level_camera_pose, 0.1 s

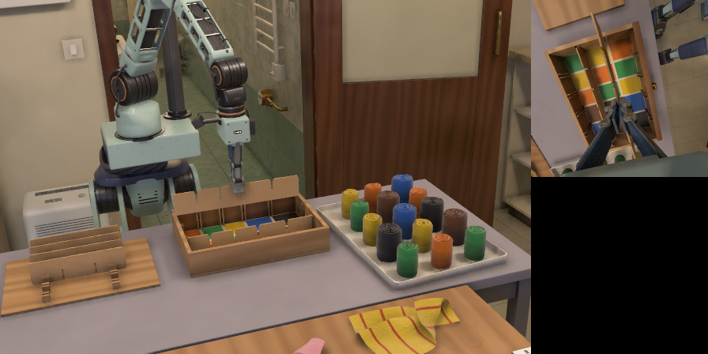R -104 657 1523, 0 100 0, -28 0 96, 2. Base. Camera 801, -2 39 92, 100 5 0
R474664631500600500472500596002 B500500500

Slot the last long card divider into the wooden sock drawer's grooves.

R476667632500600500472500596000
